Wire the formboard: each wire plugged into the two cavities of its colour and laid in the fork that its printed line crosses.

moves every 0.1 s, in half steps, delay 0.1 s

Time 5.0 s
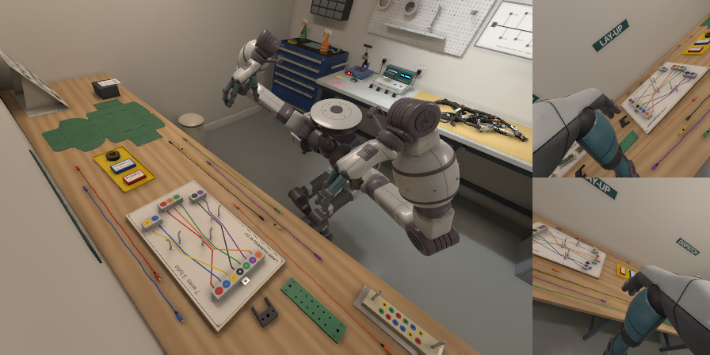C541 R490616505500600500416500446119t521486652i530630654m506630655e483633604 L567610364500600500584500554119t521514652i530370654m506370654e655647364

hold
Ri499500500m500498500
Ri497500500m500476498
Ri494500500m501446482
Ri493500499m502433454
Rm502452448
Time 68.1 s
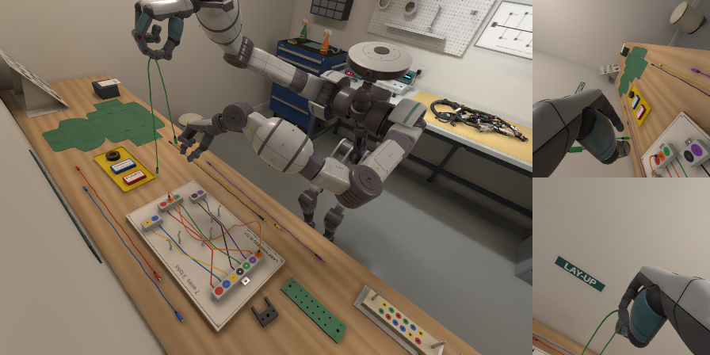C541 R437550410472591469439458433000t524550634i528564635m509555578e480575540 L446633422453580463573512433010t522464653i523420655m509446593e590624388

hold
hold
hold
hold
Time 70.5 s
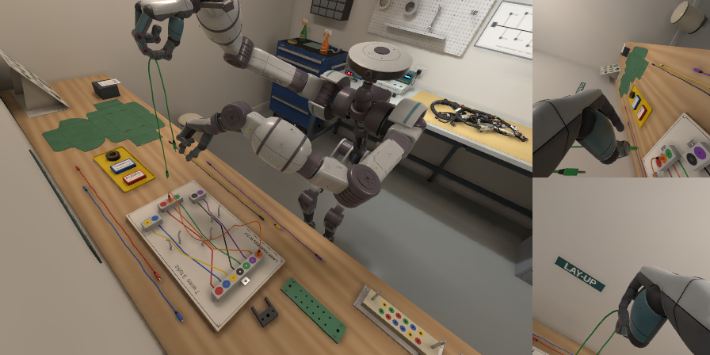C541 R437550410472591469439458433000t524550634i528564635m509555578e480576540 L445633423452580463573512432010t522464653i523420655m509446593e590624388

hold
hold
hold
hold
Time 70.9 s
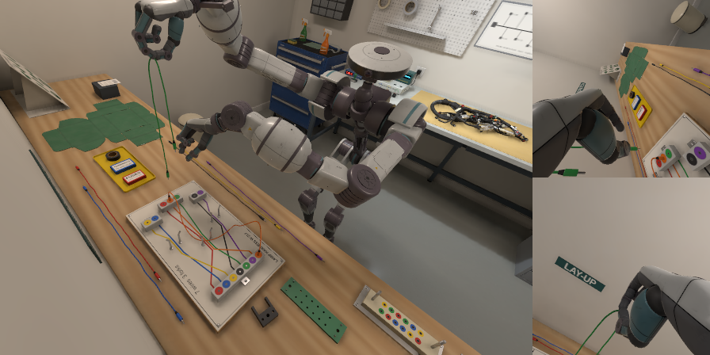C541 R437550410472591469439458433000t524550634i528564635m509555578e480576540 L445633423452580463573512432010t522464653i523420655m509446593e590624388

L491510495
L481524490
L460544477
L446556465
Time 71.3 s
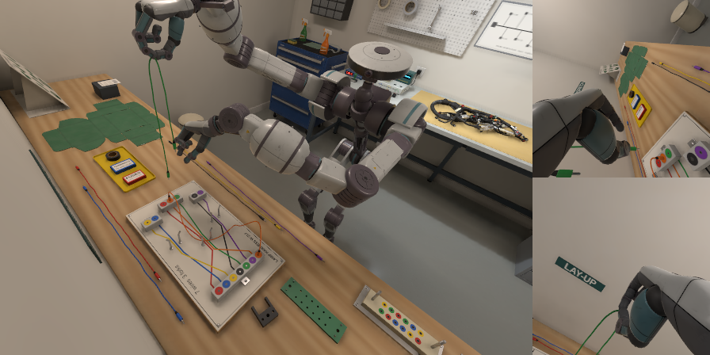C541 R437550410471591469439458433000t524550634i528564635m509555578e480575540 L441638421452580463573512432010t522464653i523420655m509446593e588626391

L448552461e476510524
L462534466e481506519
L476512473e488504514
L485502485e490500510
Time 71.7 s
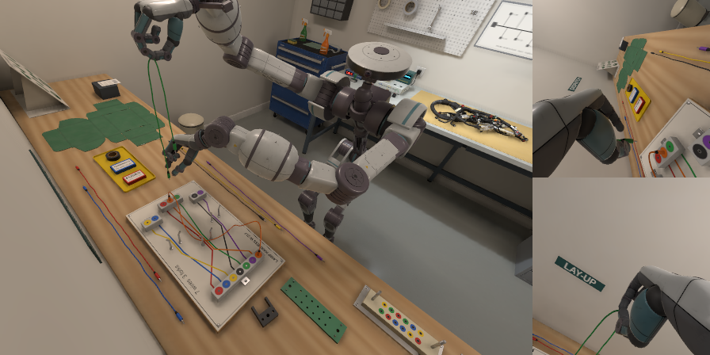C541 R437550410472591469439458433000t524550634i528564635m509555578e480576540 L433646414452580463573512432010t522464653i523420655m509446593e583628395

L491500491
L493500492t500499500
L494502494t500496500i500504500
L496500495
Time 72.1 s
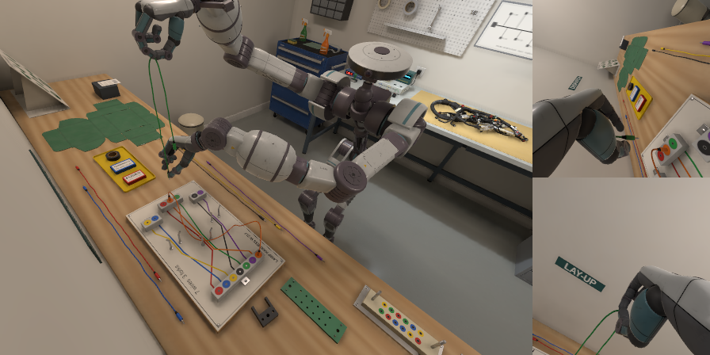C541 R437550410472591469439458433000t524550634i528564635m509555578e480576540 L431646412452580463573512432009t522463653i523421655m509446593e582628396

Lt500496500
Lt500496500i501503500
Lt500498499i500503499m500500499
Lt500501500i500500501m499500500
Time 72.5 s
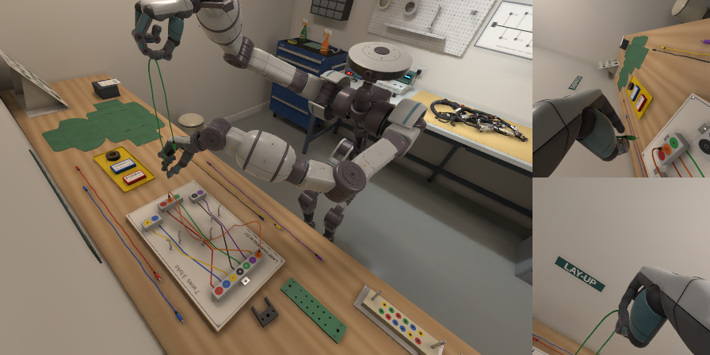C541 R437550410472591469439458433000t524550634i528564635m509555578e480576540 L431646412452580463573512432002t522458653i524426654m509446593e582628396

Lt499498500i500502500
Li500503501m500500501
Li501506500
Lt500496500i501505500
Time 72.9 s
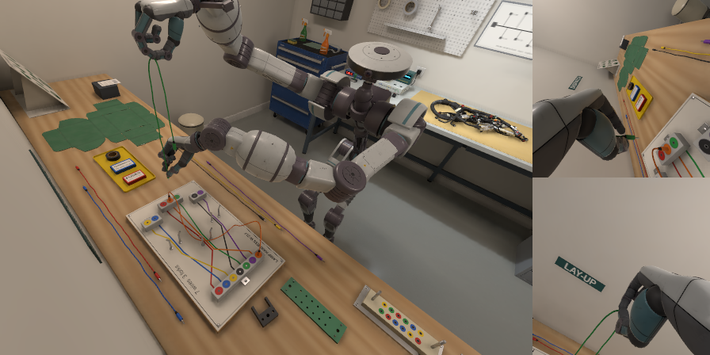C541 R437550410472591469439458433000t524550634i528564635m509555578e480576540 L431646412452580463573512432000t521456653i524429655m508446593e582628396

Li501506500
Lt500496500i500506499
Lt501496499i501507498m500500499
Lt501489497i502512496m500500496
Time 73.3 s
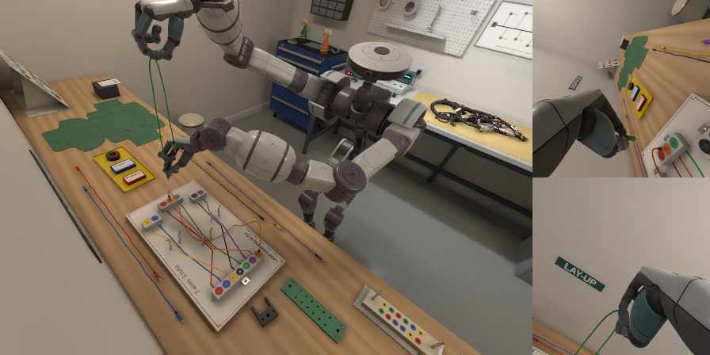C541 R437550410472591469439458433000t524550634i528564635m509555578e480576540 L431646412452580463573512432000t521455654i525433655m509446593e582628396

Lt502483495i503517494
Lm500500496
Lt502484495m500500496
Li503517494m500500496
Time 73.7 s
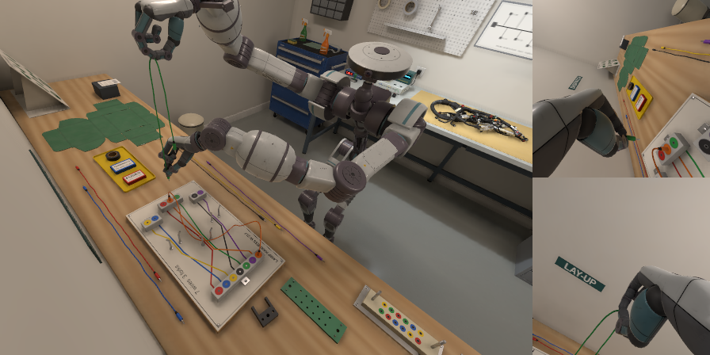C541 R437550410472591469439458433000t524550634i528564635m509555578e480576540 L431646412452580463573512432000t521454653i525434655m509446588e582628396

Lm500500496
hold
Lt502483495m500500496
R500502500 L500502500
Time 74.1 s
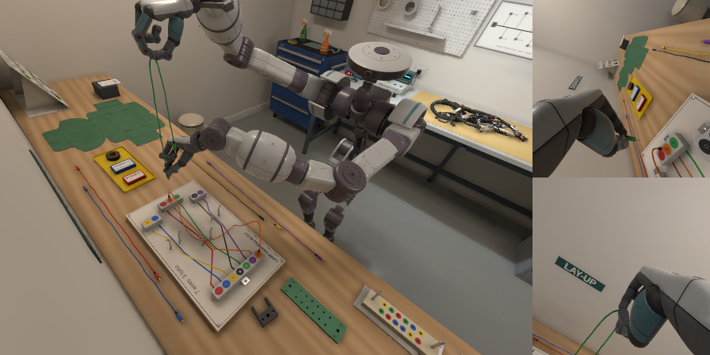C541 R437550410472591469439458433000t524550634i528564635m509555578e480576540 L431646412452580463573512432000t521454653i526434656m509445583e582628396

R502514501 L506512501501500503500i502517494m500500496
R502532501 L514526503504500505500
R504560500 L523546503507500508500t502483494i502518493m500499498
R507580499 L526558502507500508500t502481494i503518493
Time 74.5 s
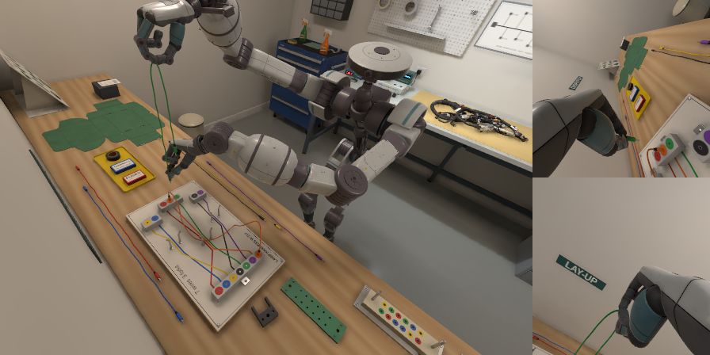C541 R437556410471591469439458433000t524550634i528564635m509555578e479579543 L433650412450579465572516433000t520454654i525435655m509445579e586633393

R508590502 L520568501504500505500
R508582502 L509562500503500504500e520540492
R505564503 L503548504e510526498
R504542502 L502532501e505514498
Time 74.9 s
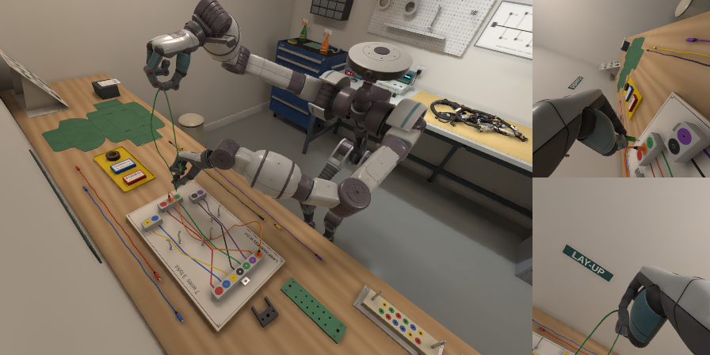C541 R439573410471591469439458433000t524550634i528564635m509555578e476587548 L436663413447578466572520433000t520453654i525434655m509445579e591642391

R504520502 L500516500e502506501
Le500502500
hold
hold
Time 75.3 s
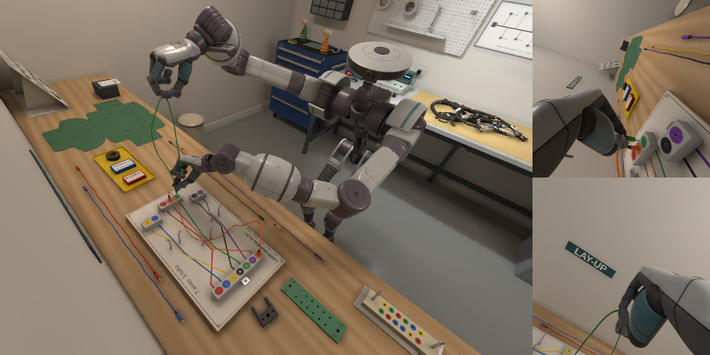C541 R439576411472591469439458433000t524550634i528564635m509555578e476589549 L436665413447578467572520433000t520453654i525434655m509445579e591643391

hold
hold
L506506501
L509512500
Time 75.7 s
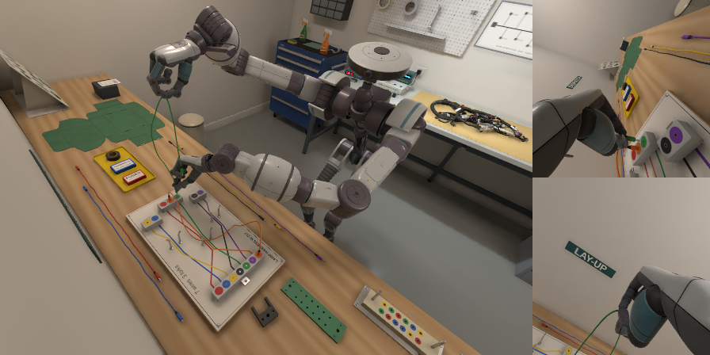C541 R439576411472591469439458433000t524550634i528564635m509555578e476588549 L436665413447578467572520433000t520453654i525434655m509445579e591643391

L504514500
L497508501
L493504501
L491504500
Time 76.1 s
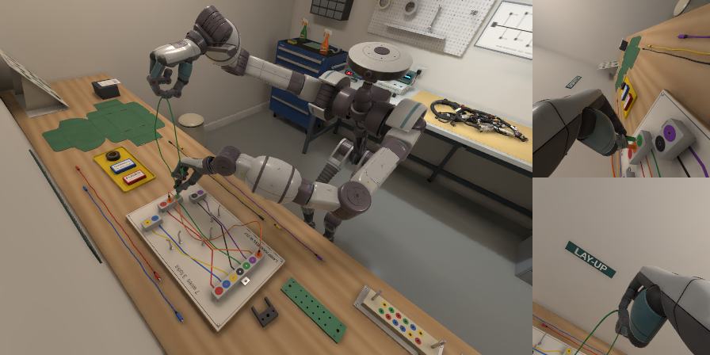C541 R439576411472591469439458433000t524550634i528564635m509555578e476588549 L436667413447578467572520433000t520453654i525434655m509445579e591645391

L492504498
L495504497
L497504496
L501504498
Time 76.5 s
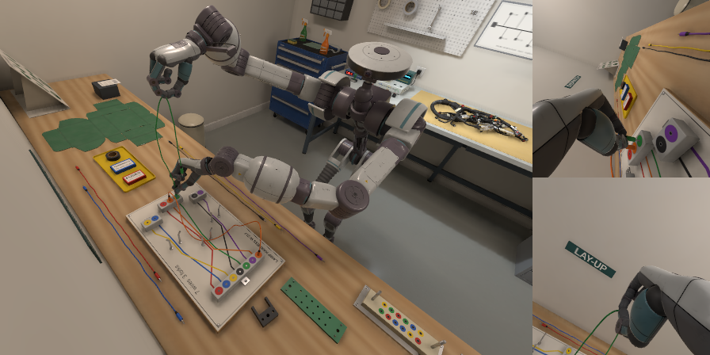C541 R439576411472591469439458433000t524550634i528564635m509555578e476588549 L435668412447578467572520433000t520453654i525434655m509445579e590645392

L503504499
L504504500
L503502499
L501502498
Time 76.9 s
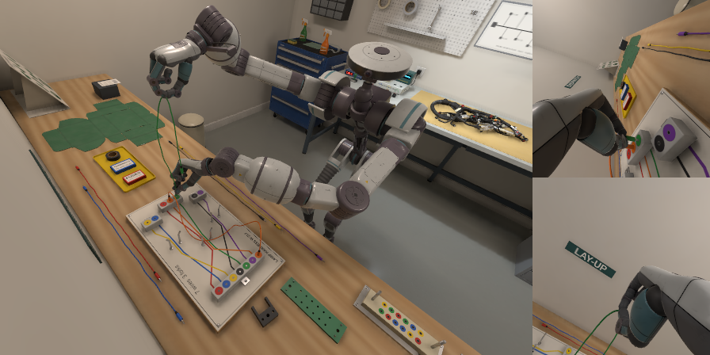C541 R439576411472591469439458433000t524550634i528564635m509555578e476588549 L436669412447578467572520433000t520453654i525434655m509445579e591645392

hold
hold
hold
hold
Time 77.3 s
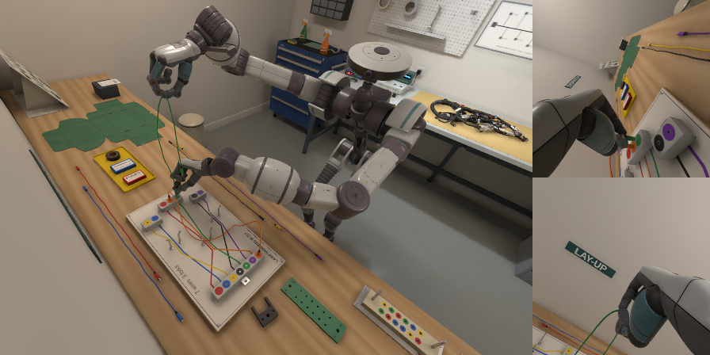C541 R439576411472591469439458433000t524550634i528564635m509555578e476588549 L436669412447578467572520433000t520453654i525434655m509445579e591645392

L501506498502500501500
L501512498
L500516496504500502500t503481494i503520493
L499518497504500502500
L500520496504500502500
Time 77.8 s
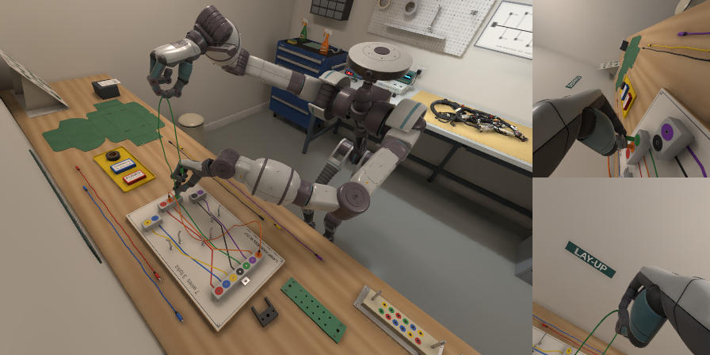C541 R440576411472591469439458433000t524550634i528564635m509555578e476588549 L436670412446578468571522434000t518453653i525434656m509445579e592647392

L499522497503500504500
L500522496503500504500
L500524496504500502500
L498522495
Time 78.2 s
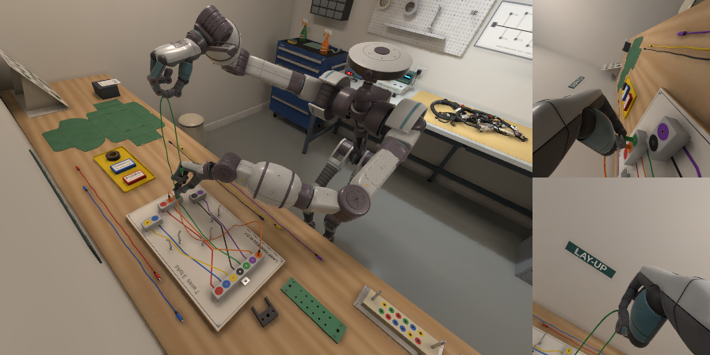C541 R440576411472591469439458433000t524550634i528564635m509555578e476588549 L436671412443577470570526434000t515452653i525435655m509445579e593650391

hold
hold
Lt507489497i502513495m500500501
Lt507493498i501509497m500500503
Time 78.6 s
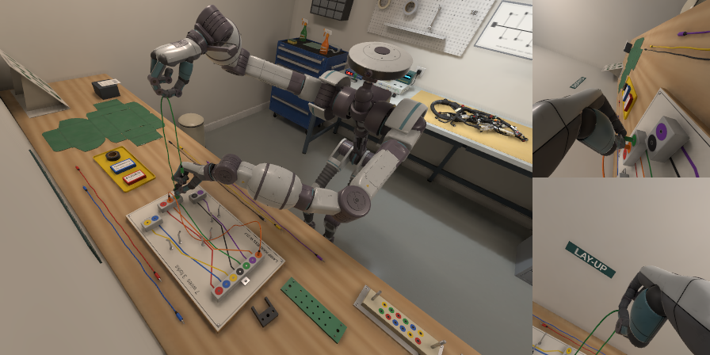C541 R440575411472591469439458433000t524550634i528564635m509555578e476589549 L436672412443577470570527434000t515452653i525434655m509444579e593650391

L500522496501498498500m500501505
L502528496504498502500
L504528497t507493499i502511497m500501504
hold
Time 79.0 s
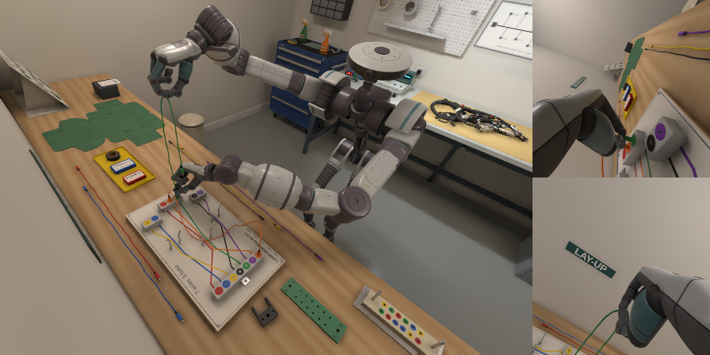C541 R440575411472591469439458433000t524550634i528564635m509555578e476589549 L437673412442576471570529435000t515451652i525433656m509445584e595653391

Lm500500502
hold
hold
hold
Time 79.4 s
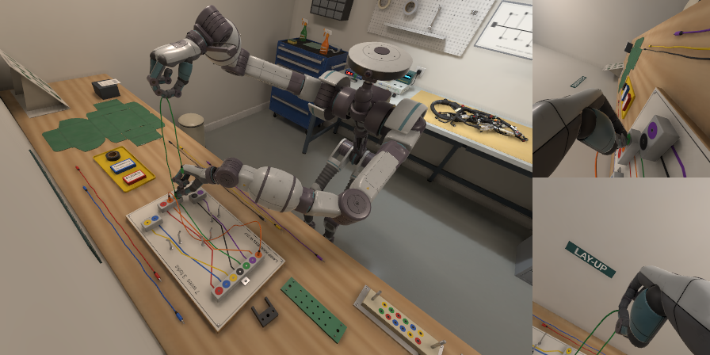C541 R440576411472591469439458433000t524550634i528564635m509555578e476588549 L437675413442576471570528435000t519450653i526437655m509446586e595653391

L497498496
L496490498t503498499i500502499m500500502
L498484499t503505500i499492501m500500504
L500480500t503511500i497482502m500500506
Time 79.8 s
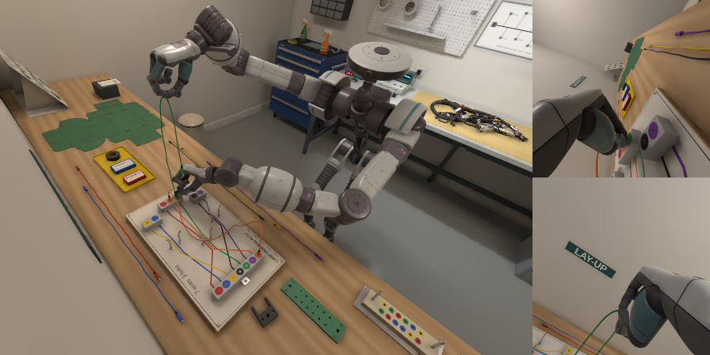C541 R439576411472591469439458433000t524550634i528564635m509555578e476588549 L437674413443577471570528435000t519452653i526437654m509446587e595652391

L501480498t502511500i497480501
L500482500t500508500i498487499
L503480506494500494500i500497499m500500501
L509474514488500489500i500501499
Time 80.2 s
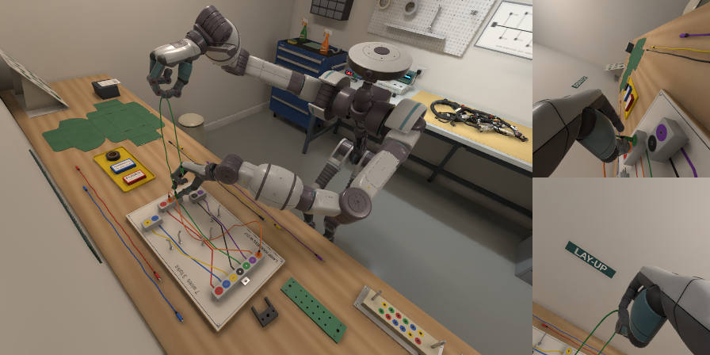C541 R439576411472591469439458433000t524550634i528564635m509555578e476588549 L437670412443577471571528435010t522463653i523419655m509446593e594650390

L512464520482500483500i500502500
L515458524479500480500
L514462521483500482500
L510474515489500487500e486454501
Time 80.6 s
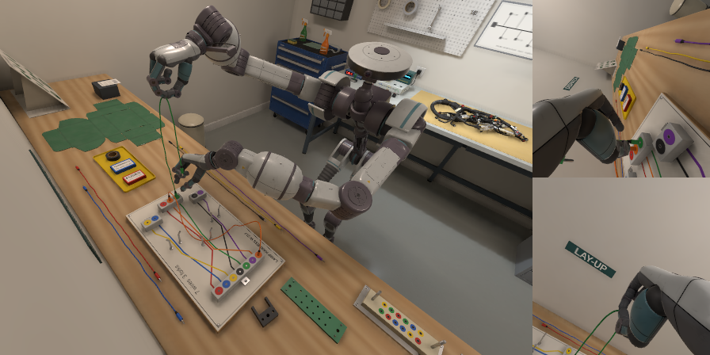C541 R439576411472591469439458433000t524550634i528564635m509555578e476588549 L440662416452578461573511432010t521463653i523420655m509446593e590639391

L504488505495500493500
hold
L500502500
hold
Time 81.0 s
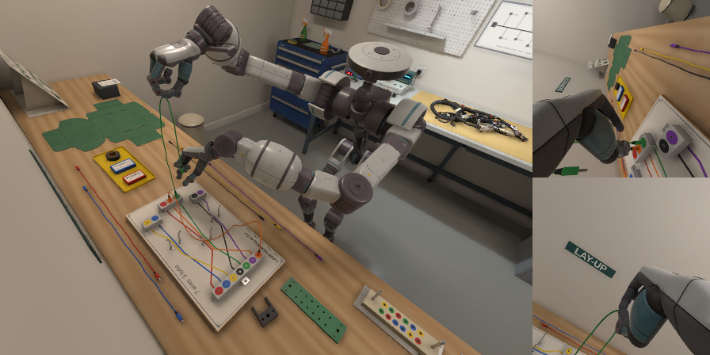C541 R439576411472591469439458433000t524550634i528564635m509555578e476588549 L441660417455579458573505432010t521463653i523421655m509446593e589636391

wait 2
Lt500501501i500497501
Lt500512503i499485503
Lt499529503i498470502
Lt501538500i499463499
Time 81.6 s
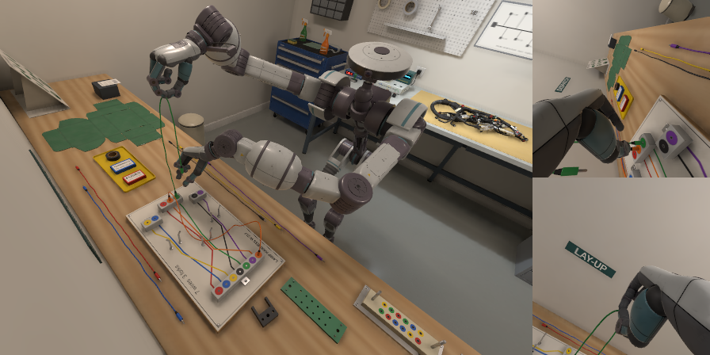C541 R439576411472591469439458433000t524550634i528564635m509555578e476588549 L441660417455579458573505432021t521470655i523411657m509446593e589636391

Lt501538496i500466495
hold
Li500490497
hold
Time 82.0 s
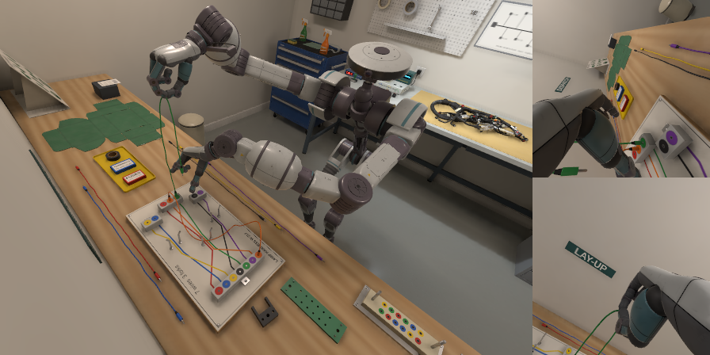C541 R439576411472591469439458433000t524550634i528564635m509555578e476588549 L441660417455579458573505432082t522511653i522372653m509446593e589636391

hold
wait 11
Lt500498501i500509502
L498502499t500495501i500513502
L496504498t500492501i500514501
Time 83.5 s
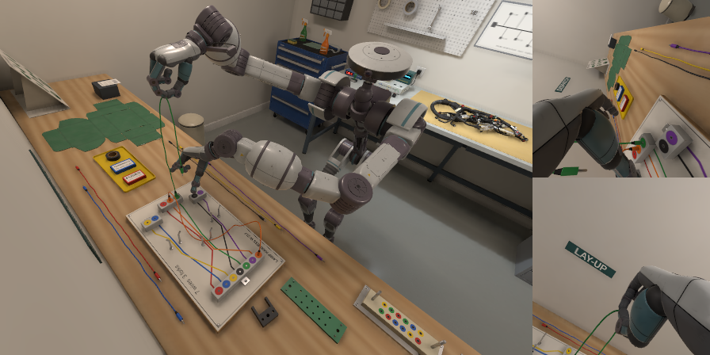C541 R439576411472591469439458433000t524550634i528564635m509555578e476588549 L441660417455579458573505432079t522512652i522379654m509446593e589636391

Lt500490501i500512500
L499504497t499489500i499510500
Li499510497
L499502497i501511492
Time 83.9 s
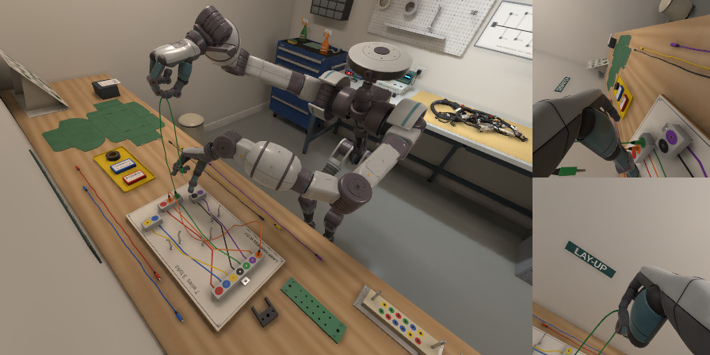C541 R439576411472591469439458433000t524550634i528564635m509555578e476588549 L440661417455579458573505432058t521498655i521394654m509446593e589636391

L498502499t500498499i502510487
L496504498t500495500i503509484
Lt500491500i502509489
L498502499t501491498i502509494
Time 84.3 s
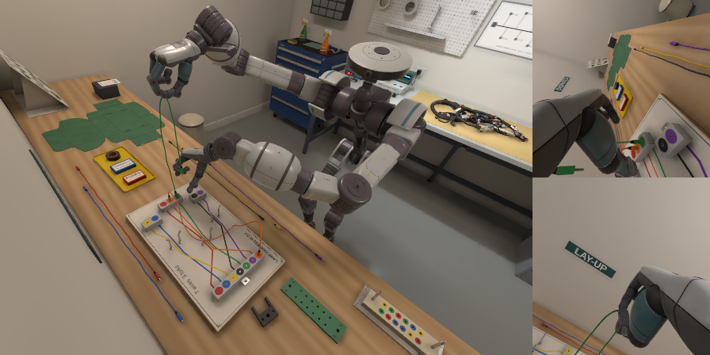C541 R439576411472591469439458433000t524550634i528564635m509555578e476588549 L440662416455579458573505432046t521493654i524408636m509446593e589636391

L498502499t501490492i501510499
Lt502489485i501505500
L498502499t502489482i501505500
L498504499t501490487i500504500
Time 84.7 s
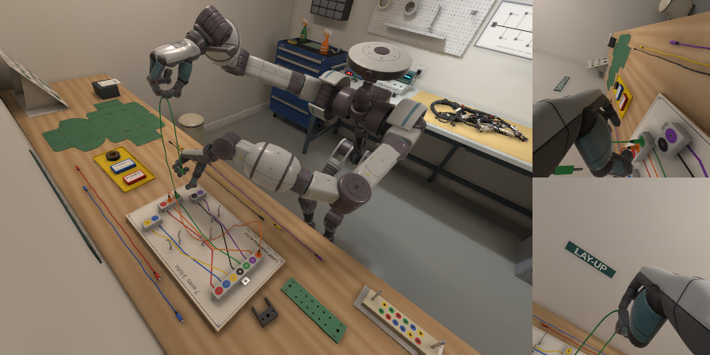C541 R439576411472591469439458433000t524550634i528564635m509555578e476588549 L440662416455579458573505432027t524478639i526417635m509446593e589637392

L498504499t500490494
L499504497t500491498i500502500
L499502497t500493500
L499502497t500497500
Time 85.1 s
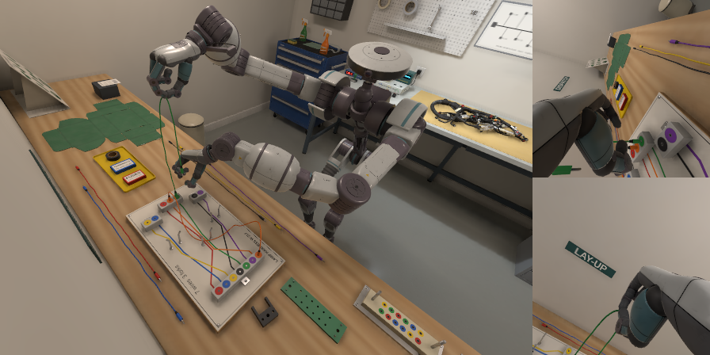C541 R439576411472591469439458433000t524550634i528564635m509555578e476588549 L439663416455579458573505432014t524467633i526420635m509446593e588637392

L496502498t500498500
L495506497t500497500
L494510494t501498499i501504499m500500499
L492514494t501500500i500501500m500500501
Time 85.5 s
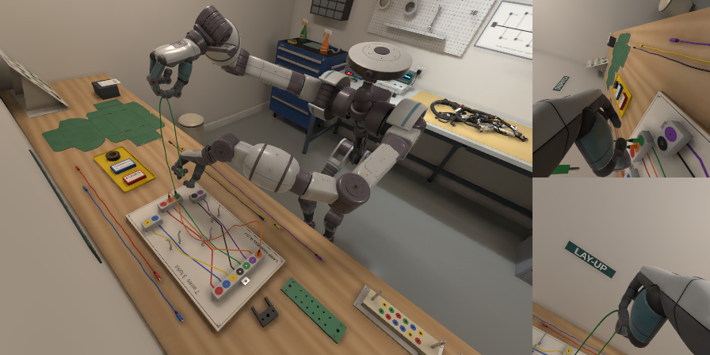C541 R439576411472591469439458433000t524550634i528564635m509555578e476588549 L438664415455579458573505432011t524464633i526421635m509446593e588637392

L489516492t500499499i500501499m500499500
L487516491t500499500i500498500m500500501
L488518489
L489520487
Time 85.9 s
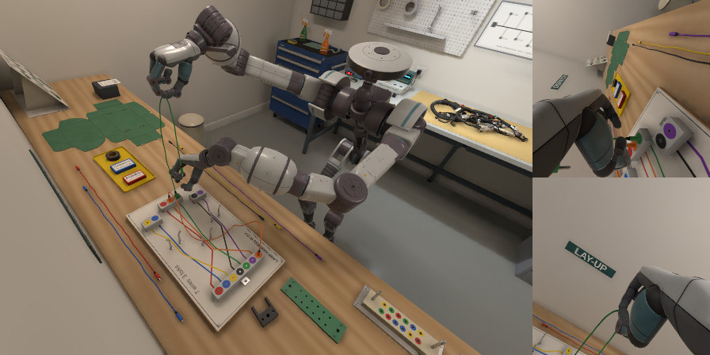C541 R439576411472591469439458433000t524550634i528564635m509555578e476588549 L436667413455579458573505432010t524463633i526421635m509446593e587639394

L487520486
L488518489
L490514493
L492512494
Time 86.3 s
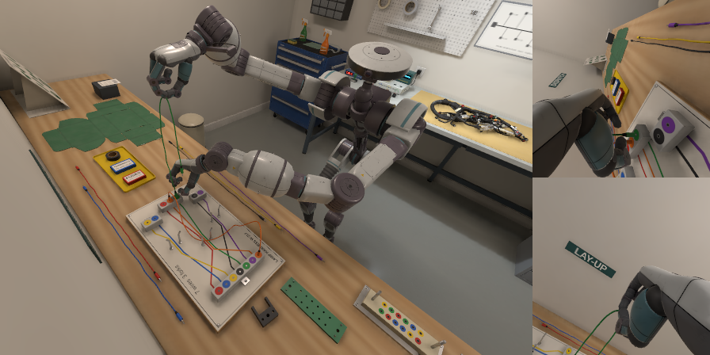C541 R439576411472591469439458433000t524550634i528564635m509555578e476588549 L434671411455579458573505432010t524463633i526421635m509446593e585640396

L494508494
hold
Lm500500499
Lt500498500i500501500
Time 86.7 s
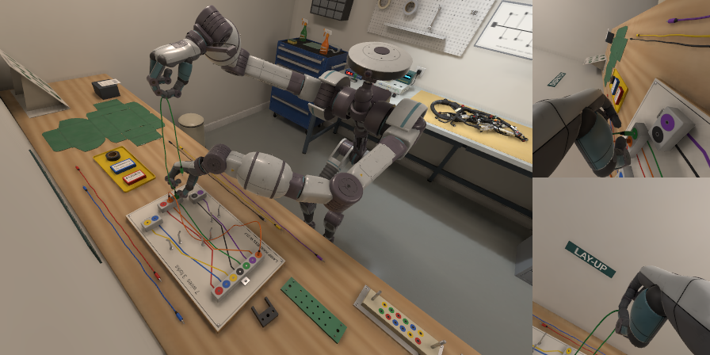C541 R439576411472591469439458433000t524550634i528564635m509555578e476588549 L433672410455579458573505432010t524463633i526421635m509446593e585641396

L500500500t500495500i500504500
hold
Li500504500
Lt500498500i501504500
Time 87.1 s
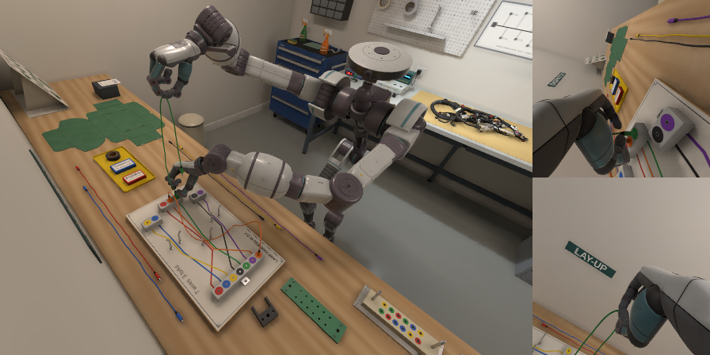C541 R439576411472591469439458433000t524550634i528564635m509555578e476588549 L433672410455579458573505432003t524459633i527424635m509446592e585641396

Lt500498500i501504500
Lt500497500i501504500
Lt500497500i500504500
Lt500496500i500504500
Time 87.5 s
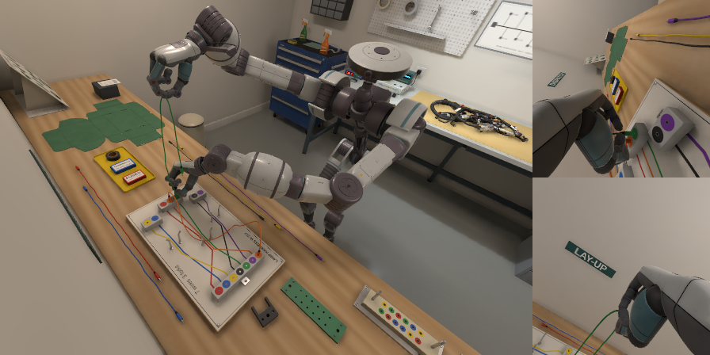C541 R439576411472591469439458433000t524550634i528564635m509555578e476588549 L433672410455579458573505432000t524456633i528429635m509446592e585641396

Lt500496500i500504500
Lt500496500i501504500
Lt500496500i501504500
Lt500499500i500499500
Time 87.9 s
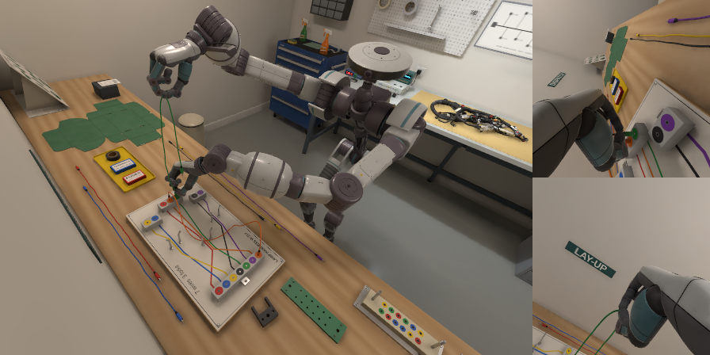C541 R439576411472591469439458433000t524550634i528564635m509555578e476588549 L433672410455579458573505432000t524452634i528433636m509446592e585641396

Lt501492496i501508496m500500499
Lt502484491i503516490m500500496
Lt504478486i505522485
Lm500500496
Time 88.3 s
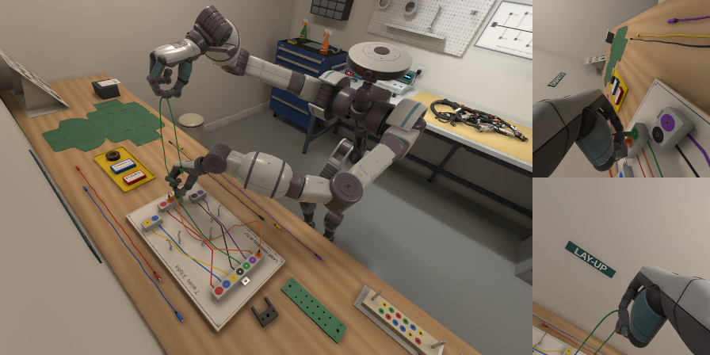C541 R439576411472591469439458433000t524550634i528564635m509555578e476588549 L433672410455579458573505432000t524452634i527433636m509446589e585641396

Lm500500496
Lm500500496
L501506498m500500496
L501512498
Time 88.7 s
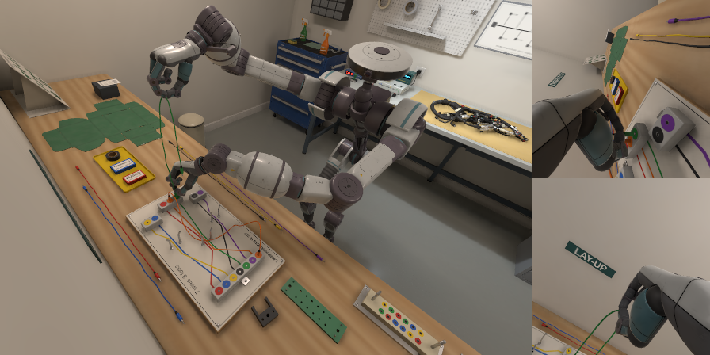C541 R439576411472591469439458433000t524550634i528564635m509555578e476588549 L433672410455579458573505432000t524452634i527433636m509446585e585641396

L501518498m500500496
L499524497
L498528495m500500497
L498534495m500499498
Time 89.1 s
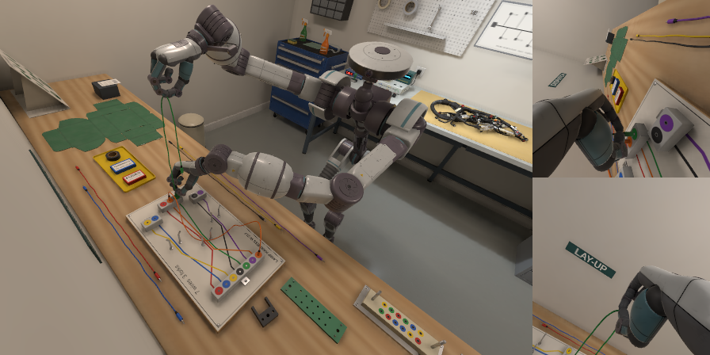C541 R440575411471591469439458433000t524550634i528564635m509555578e476588549 L433673410454578458573506432000t524452634i527432636m509446581e585641396

L499538493
L499536493
L500536491
L500540491
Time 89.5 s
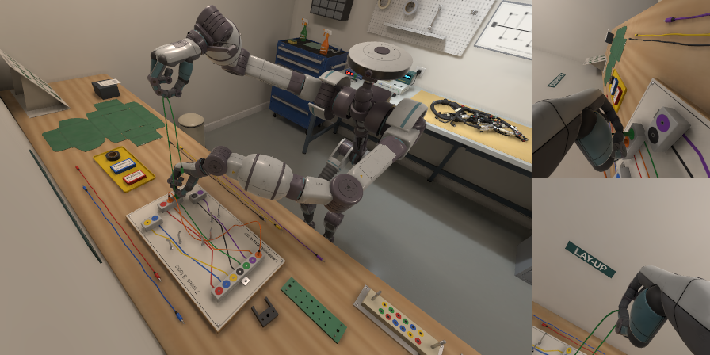C541 R440575411472591469439458433000t524550634i528564635m509555578e476588549 L433674410454578458573506432000t522451633i527431636m509445579e585643396

hold
L498536487
hold
Rt505523485 L498534487
Lt506478487m500500499
L498524487t505485491i504516489m500500502
L498514490t504500498i501501496m500501508e502494496
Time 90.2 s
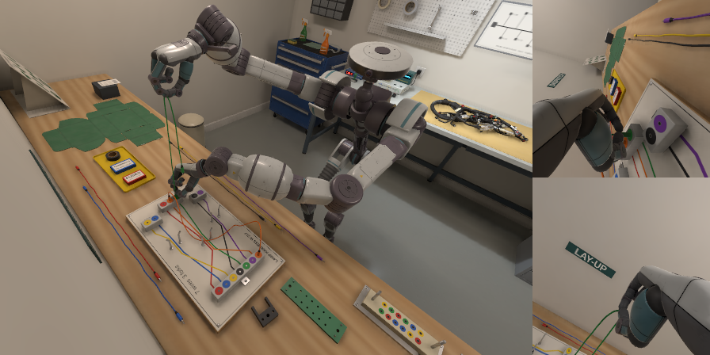C541 R440575411471591469439458433000t523550634i528564635m509555578e476589549 L434675411454578458573506432000t521452633i527431636m509445579e585643396

L500504491t503510500i499491499m500500510
L501492494t503512501i499489500
L502484496t500511501i498489501m500500503
L503478504t500505501i500496501m500501506
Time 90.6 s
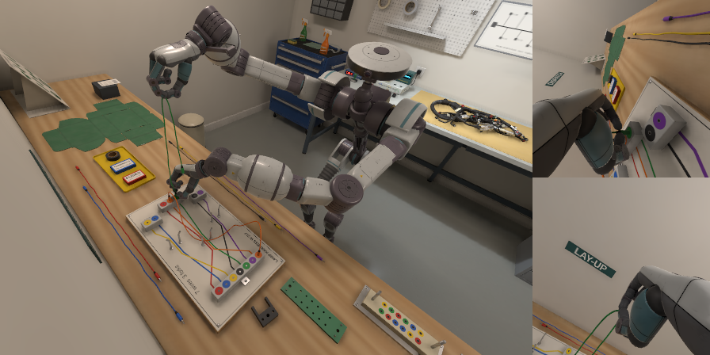C541 R439576410472591469439458433000t523550634i528564635m509555578e476588549 L434675409455579458573505432008t524461633i526422635m509445589e586641395

L510468512503500504500t500501500
L517454518508500506500i500502500m499500505
L521452520509500505500m500500501
L521460516507500504500m500500499
